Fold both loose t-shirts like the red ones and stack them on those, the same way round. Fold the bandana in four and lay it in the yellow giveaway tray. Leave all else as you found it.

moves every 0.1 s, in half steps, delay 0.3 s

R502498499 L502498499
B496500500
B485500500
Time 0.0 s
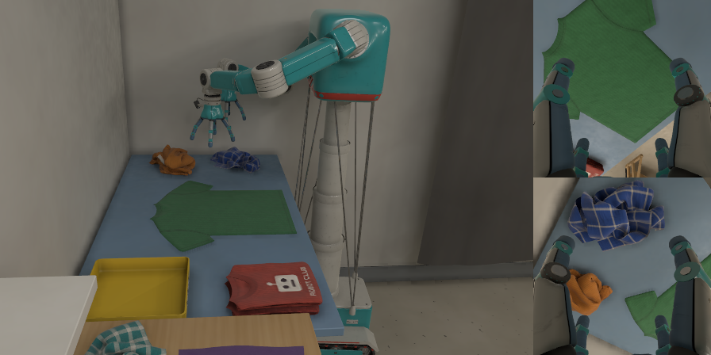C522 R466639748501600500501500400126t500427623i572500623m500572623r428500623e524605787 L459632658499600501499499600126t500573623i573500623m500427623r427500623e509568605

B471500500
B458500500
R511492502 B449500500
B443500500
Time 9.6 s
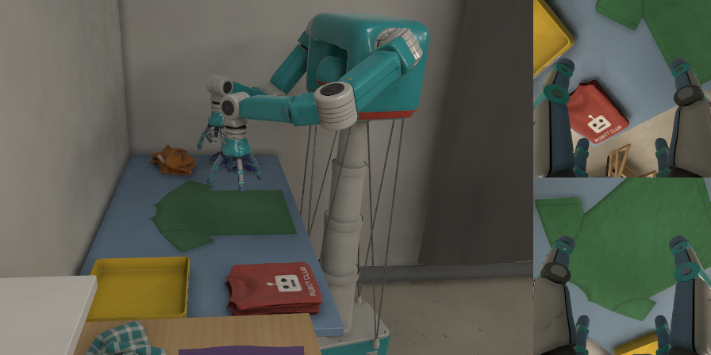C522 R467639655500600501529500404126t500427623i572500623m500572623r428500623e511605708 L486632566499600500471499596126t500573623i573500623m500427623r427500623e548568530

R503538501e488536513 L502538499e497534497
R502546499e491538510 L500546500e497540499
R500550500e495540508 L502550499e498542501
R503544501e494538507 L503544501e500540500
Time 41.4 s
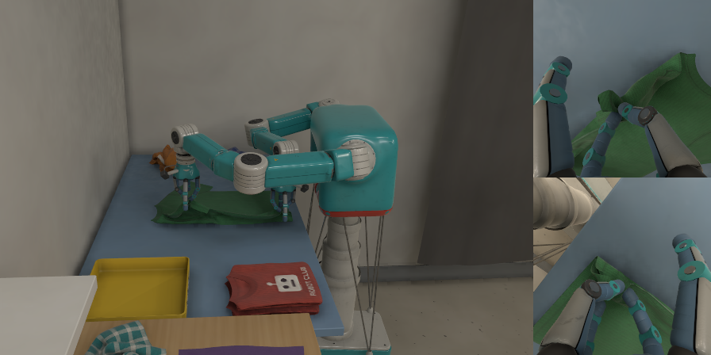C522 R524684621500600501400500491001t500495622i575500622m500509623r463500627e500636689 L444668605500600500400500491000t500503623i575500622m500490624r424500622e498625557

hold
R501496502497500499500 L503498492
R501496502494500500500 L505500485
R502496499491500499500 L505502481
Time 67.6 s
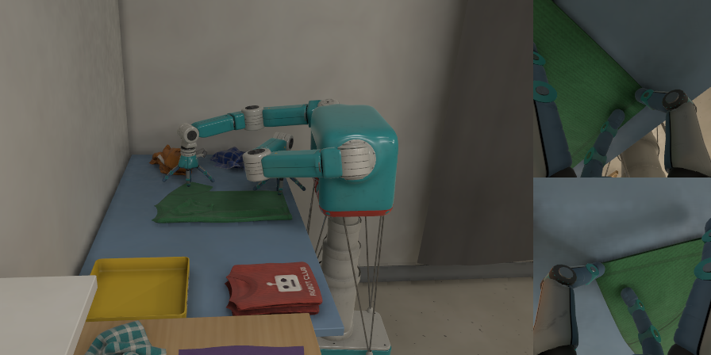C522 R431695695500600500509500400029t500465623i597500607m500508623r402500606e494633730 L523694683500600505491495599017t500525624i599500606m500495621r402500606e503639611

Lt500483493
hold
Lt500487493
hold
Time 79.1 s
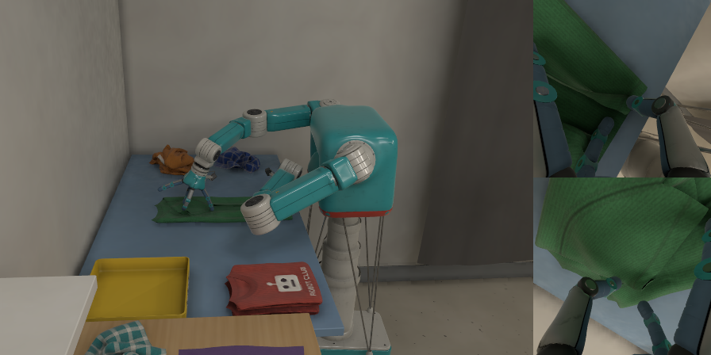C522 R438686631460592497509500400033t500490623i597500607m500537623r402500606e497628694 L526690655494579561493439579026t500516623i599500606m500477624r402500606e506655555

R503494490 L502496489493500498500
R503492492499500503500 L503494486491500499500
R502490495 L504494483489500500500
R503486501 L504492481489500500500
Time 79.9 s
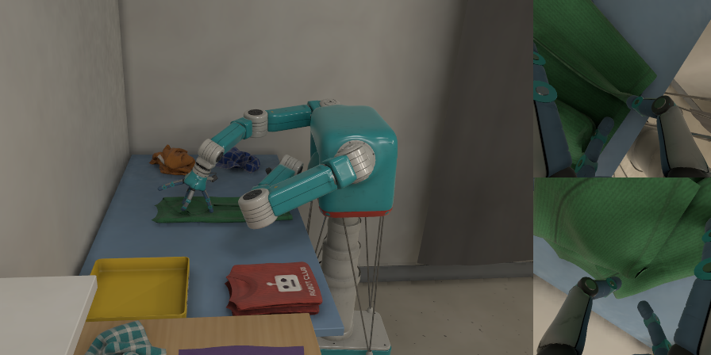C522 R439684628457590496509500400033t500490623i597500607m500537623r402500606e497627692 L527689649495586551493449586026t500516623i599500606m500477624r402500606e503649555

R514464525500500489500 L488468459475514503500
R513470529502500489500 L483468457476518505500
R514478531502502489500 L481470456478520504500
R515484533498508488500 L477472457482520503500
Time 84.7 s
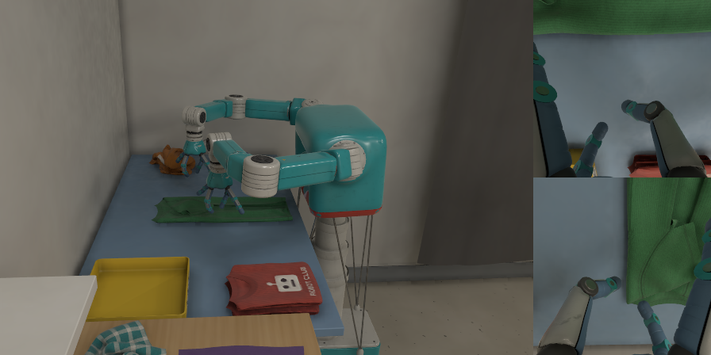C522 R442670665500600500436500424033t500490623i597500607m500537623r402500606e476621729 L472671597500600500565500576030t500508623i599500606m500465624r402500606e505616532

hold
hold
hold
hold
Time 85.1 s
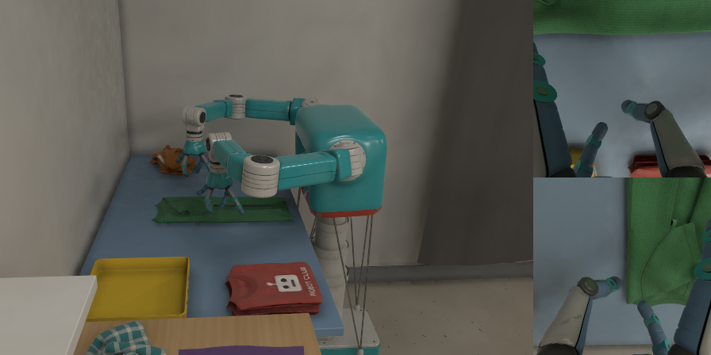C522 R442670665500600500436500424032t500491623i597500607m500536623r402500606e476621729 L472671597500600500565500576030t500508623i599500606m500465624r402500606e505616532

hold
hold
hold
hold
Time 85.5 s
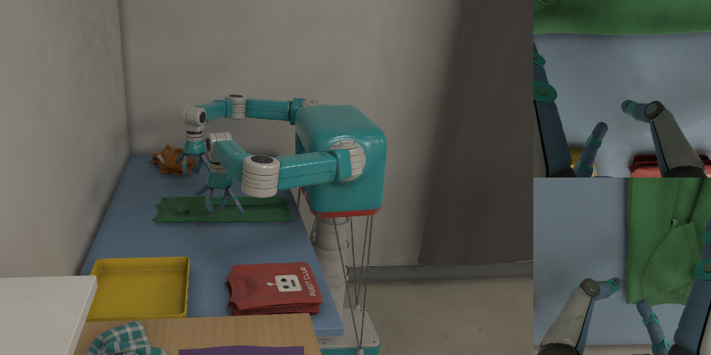C522 R442670665500600500436500424030t500492623i597500607m500535623r402500606e476621729 L472671597500600500565500576030t500508623i599500606m500465624r402500606e505616532

R498498501500504500500 L494498507500504500500
R496498500500508500500 L485498512500508500500
R493498498500510500500 L480498514500510500500
R493498498500510500500 L476498516500512500500
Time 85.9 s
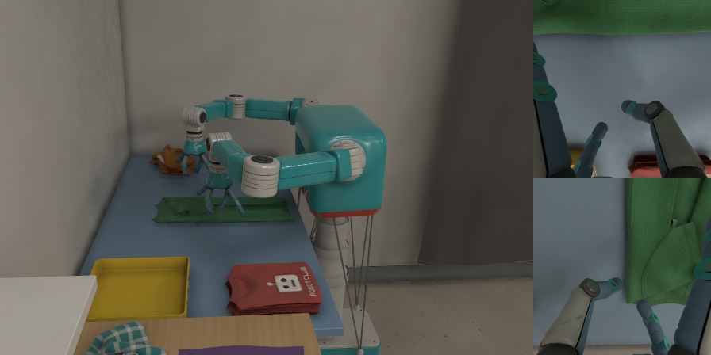C522 R442670665500600500435500424030t500492623i597500607m500535623r402500606e476622729 L472671597500600500565500576030t500508623i599500606m500465624r402500606e504617533

R491500499500512500500 L473500519500514500500
R489500500499512503500 L469502521500514500500
R487502499499514503500 L467502521501514502500
R487504499500514500500 L466504522499516503500
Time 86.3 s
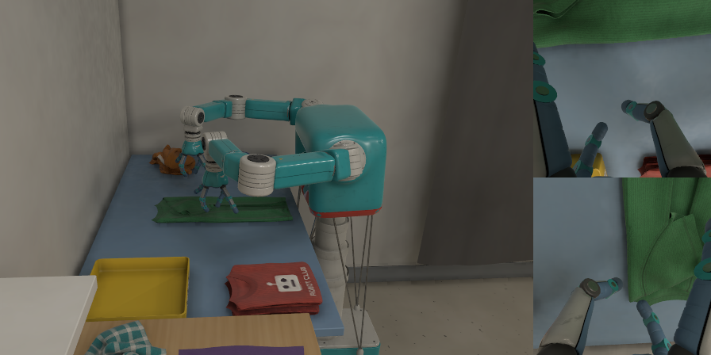C522 R440670665500600500430500429030t500492623i597500607m500535623r402500606e476622727 L467671600500600500571500570030t500508623i599500606m500465624r402500606e501617538

R489506498500514500500 L464506523498516501500
R486506497500514500500 L461506522500516500500
R484508498498514501500 L459506522501514502500
R483510496499514503500 L459508522501514502500
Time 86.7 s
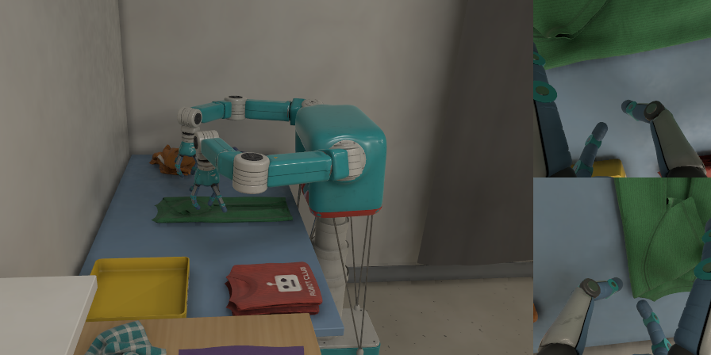C522 R437671665500600500423500436030t500492623i597500607m500535623r402500606e476622726 L459672605500600500579500562030t500508623i599500606m500465624r402500606e497619545

R484512498501512502500 L459510522501514502500
R482512498500510500500 L459512520499512503500
R481510496498510501500 L459512520499510503500
R483512496499510503500 L460510520501508502500
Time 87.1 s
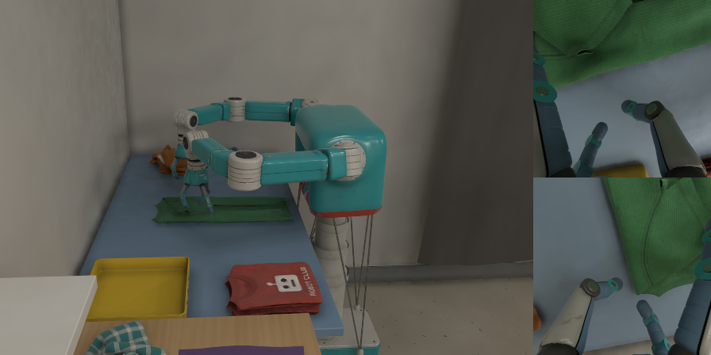C522 R433674664499600500417499445030t500492623i597500607m500535623r402500606e475624723 L450674610500600500585500553030t500508623i599500606m500465624r402500606e493621553

R483514494501508502500 L462512517501506502500
R483514494501506502500 L463512515499504503500
R484516491501506502500 L465514514499504503500
R486518491499506503500 L467514515501504502500
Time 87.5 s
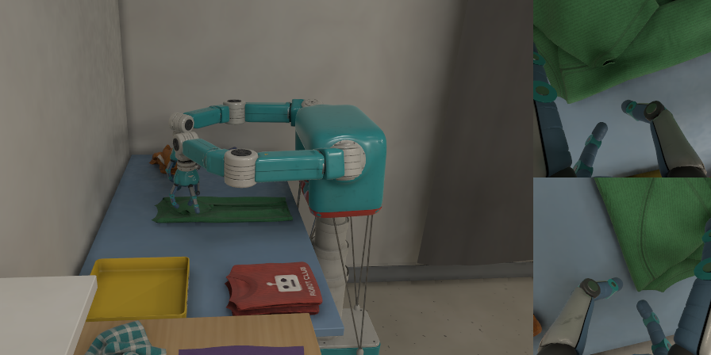C522 R429677663498600500413498451030t500492623i597500607m500535623r402500606e475625719 L441677614499600500588501547030t500508623i599500606m500465624r402500606e490623562

R487518490498504501500 L468516512
R486518492500504500500 L470516512499502503500
R488518492 L476516509
R490516491501502502500 L479514506501502502500
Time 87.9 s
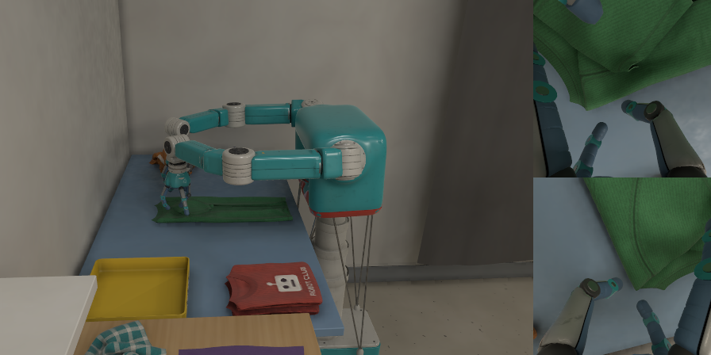C522 R425681661497600500411497455030t500492623i597500607m500535623r402500606e476628715 L433681617498600500590502544030t500508623i599500606m500465624r402500606e488625571

R493514492499502503500 L481514505
R493512494 L485510506
L493504503
R499498498
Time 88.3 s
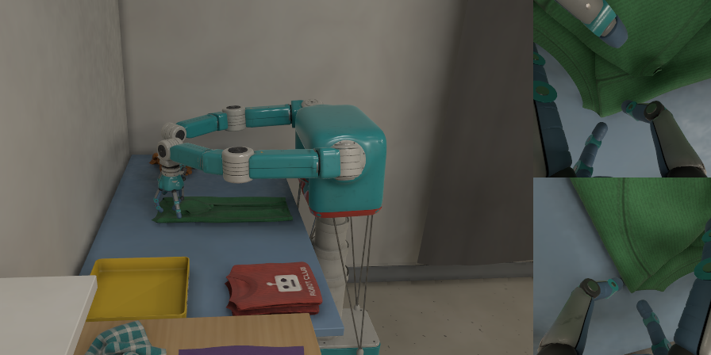C522 R422686659497600500410497457030t500492623i597500607m500535623r402500606e476629710 L427685619497600500590503543030t500508623i599500606m500465624r402500606e488627579

hold
hold
R504500499 L500500500
R503504497 L499504498
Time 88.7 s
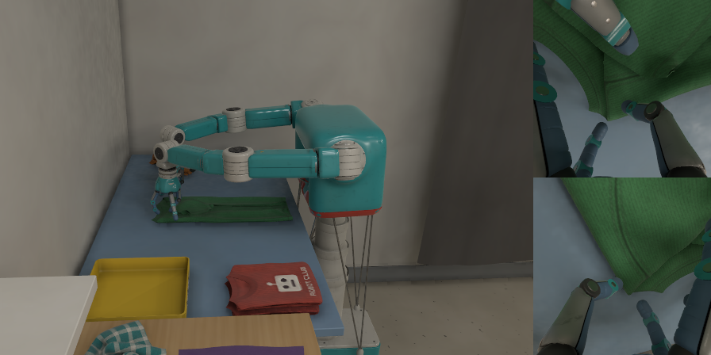C522 R422687659497600499410497457030t500492623i597500607m500535623r402500606e476630709 L425687620497600500590503543030t500508623i599500606m500465624r402500606e488628581

R503506497 L501506497
R506506498502500499500 L501506497
R506508498 L501508497498500501500
R503510497 L501508497
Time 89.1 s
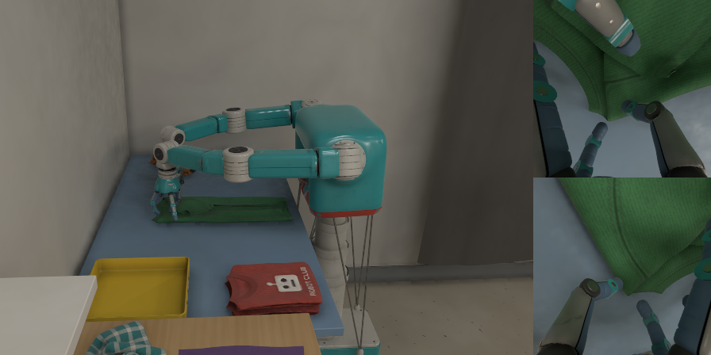C522 R422688658496600499410496457030t500492623i597500607m500535623r402500606e476631708 L425688619497600500590503543030t500508623i599500606m500465624r402500606e488628581

R504512499 L501510497
R504512499 L501510497
R502510499 L502510499
R502510499 L502510499
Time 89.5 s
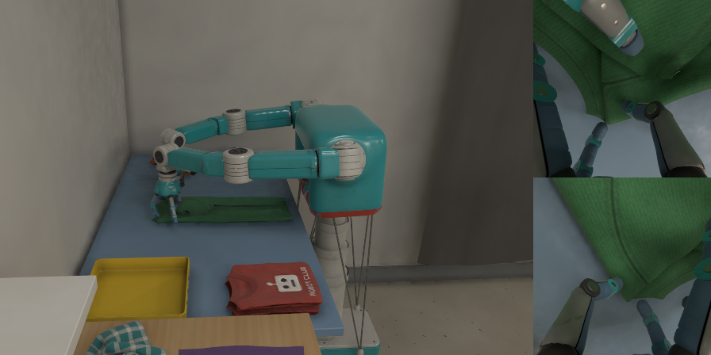C522 R422691658497600500410497457030t500492623i597500607m500535623r402500606e477632707 L425690619497600499590503543030t500508623i599500606m500465624r402500606e488629582

R502510499 L502510499
R501508502 L503508501
R501506502 L503506501
R500506500 L501506502
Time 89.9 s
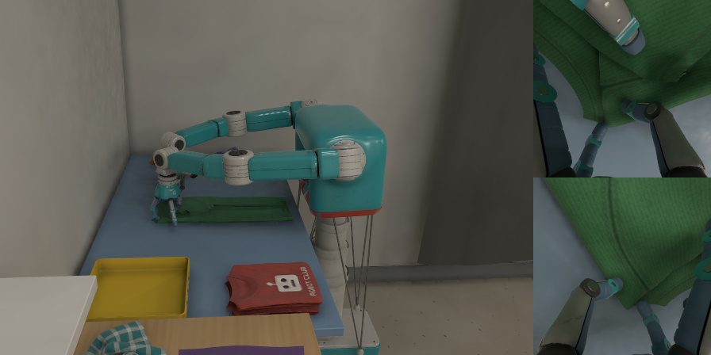C522 R422694658497600500410497457030t500492623i597500607m500535623r402500606e477634707 L425693618497600499590503543030t500508623i599500606m500465624r402500606e488631582

L500506500
hold
hold
Lt500496498m500508501
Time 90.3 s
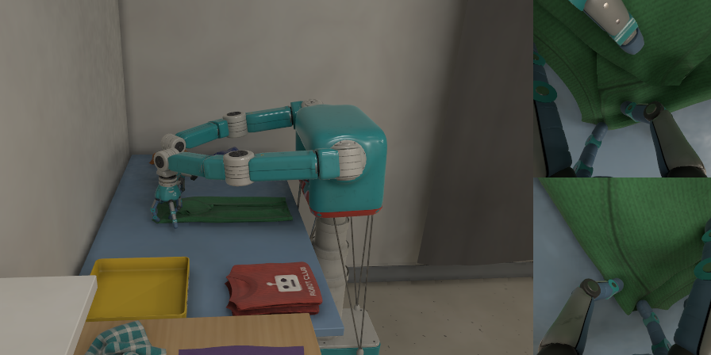C522 R422695658497600500410497457028t500493622i597500607m500535623r402500606e477634706 L425694619497600499590503543028t500506622i599500606m500465624r402500606e489631583

Lm500507502
Lt500497499m500507502
Lm500508501
Lm500509500
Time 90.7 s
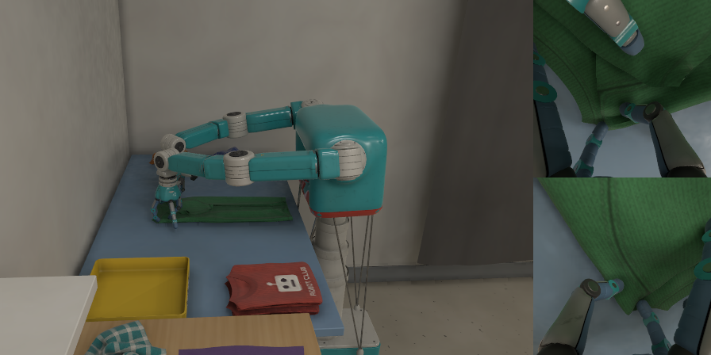C522 R422695658497600500410497457028t500493622i597500607m500535623r402500606e477634706 L425694619496600499590504543022t500503620i599500606m500469624r402500606e489631583

Lm500510499
Lm500510499
Lm500510498
Lm500510498
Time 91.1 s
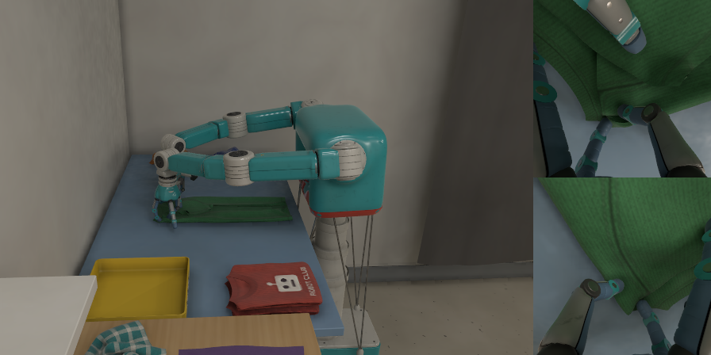C522 R422695658497600500410497457028t500493622i597500607m500535623r402500606e477634706 L425694618496600499590504543013t500503620i599500606m500476625r402500606e489631583

Lm500510498
Lm500510497
Lm500511497
Lm500511496
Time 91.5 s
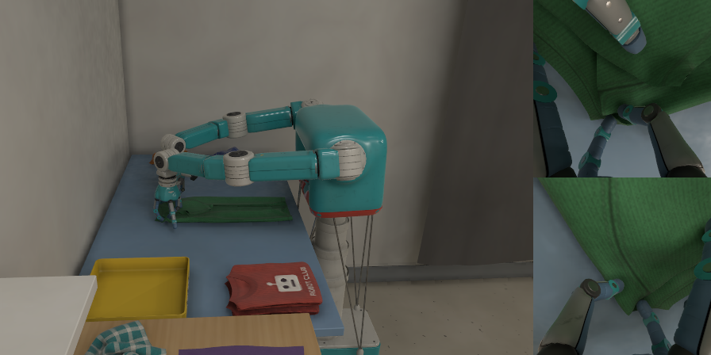C522 R422695657497600500410497457028t500493622i597500607m500535623r402500606e477634706 L425694618496600499590504543006t500503621i599500606m500484624r402500606e489631583

Lm500511496
Rt500501500m500495500 Lm500512495
Rt500504498m500493502 Lm500512495
hold
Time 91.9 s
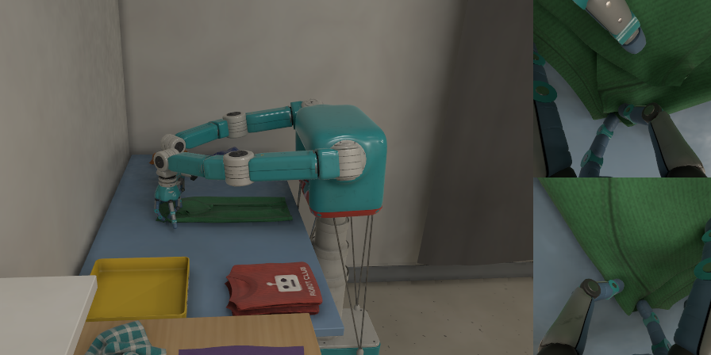C522 R422695657497600500410497457028t500493622i597500607m500535623r402500606e477634706 L425694618496600499590504543003t500504621i599500606m500487624r402500606e489631583

R503502501m500493501
Rt500501500m500492501
Rm500491500
Rm500491499
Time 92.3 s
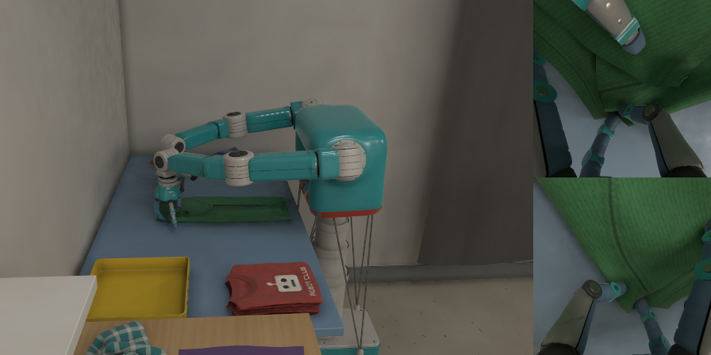C522 R422695657496600500410497457019t500497620i597500607m500529625r402500606e477634706 L425694618496600499590504543002t500504621i599500606m500488624r402500606e489631583

Rm500489498
Rm500489498
Rm500490498
Rm500489497
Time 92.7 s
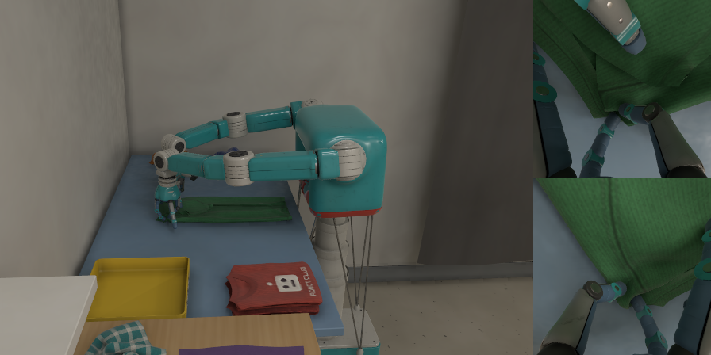C522 R422695657496600500410496457011t500497621i597500607m500522625r402500606e477634707 L425694618496600499590504543002t500504621i599500606m500489624r402500606e489631583

Rm500489497
Rm500489496
Rm500488496
Rm500488495
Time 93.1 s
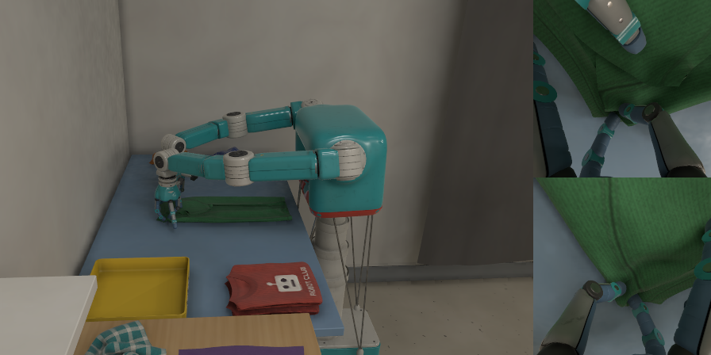C522 R422695657496600500410497457004t500497621i597500607m500514624r402500606e477634707 L425694618496600499590504543002t500504621i599500606m500489624r402500606e489631583

hold
hold
R501496502 L504498500
R503486503 L505490502500502500500
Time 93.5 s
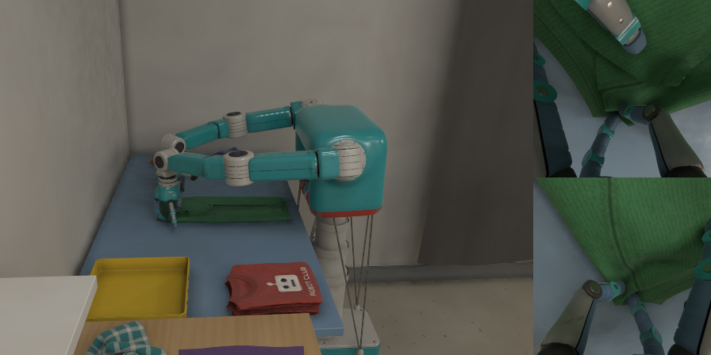C522 R422695657497600500410497457002t500496621i597500607m500511624r402500606e477634706 L425694618496600499590504543002t500504621i599500606m500489624r402500606e489631583

R503476503499502503500 L505480502501502502500
R505468502498502505500 L504468500500500504500
R507464502500500506500e495478521 L507462502500500506500
R509462501500500506500e495476521 L509462501500500506500
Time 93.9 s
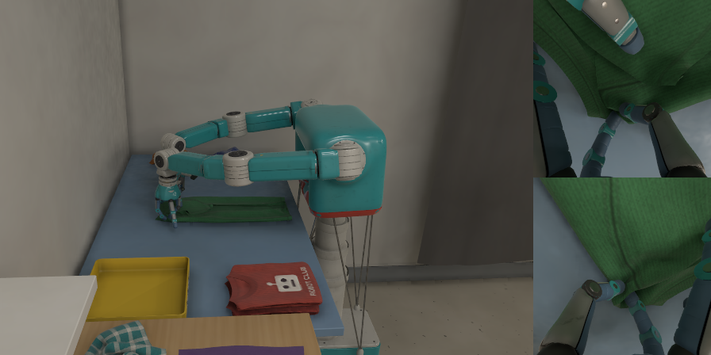C522 R423694658497600500410497457001t500495622i597500607m500510623r402500606e477634707 L425693619496600499591504542001t500505622i599500606m500491623r402500606e488631582

R511458500498500507500e494478524 L513460499500500506500
R516456502498500507500 L515456501500500506500
R519454504498500507500 L518454502498500507500
R520454503499500509500 L520454503499500509500
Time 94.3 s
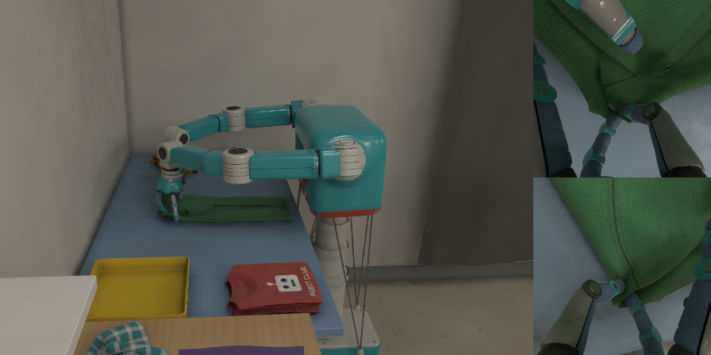C522 R424686658492600500410492458001t500495622i597500607m500510623r402500606e476630712 L426686619492600499590508542001t500505622i599500606m500491623r402500606e488627576

R524454501499500509500 L525454503499500509500
R527452502499500509500 L527454502499500509500
R529456504499500509500 L529456502499500509500
R531460503500500511500 L529458502500500511500
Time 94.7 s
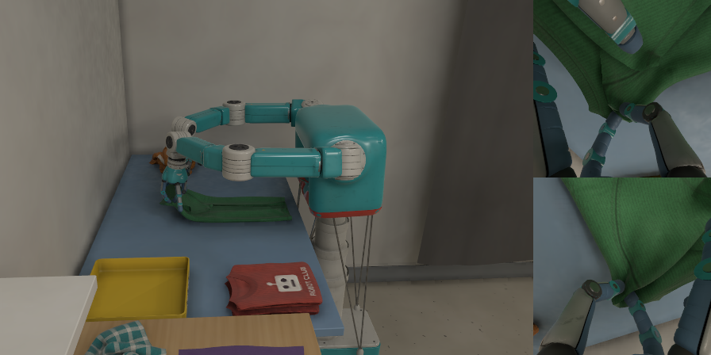C522 R428676658485599499410486458001t500495622i597500607m500509623r402500606e475624720 L431675619485599499590514542001t500505622i599500606m500491623r402500606e489620568

R531462503500500511500 L531462503500500511500
R533464502499500509500 L533466502499500509500
R534468504499500509500 L534468504499500509500
R534472504499500509500 L532470505499500509500
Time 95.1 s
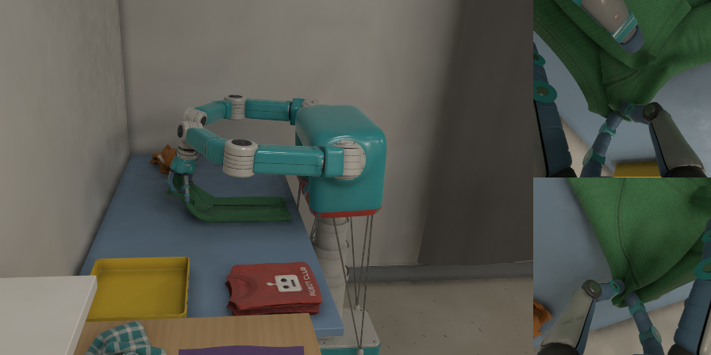C522 R434667659477597498412479458001t500495622i597500607m500509623r402500606e476620726 L437667620477597498588521542001t500505622i599500606m500491623r402500606e491615561

R531474503498500507500e504480516 L531474503498500507500
R529478504498500507500 L531478503498500507500
R529482502498500507500 L527482502500500506500
R525486503500500506500 L524488501500500504500
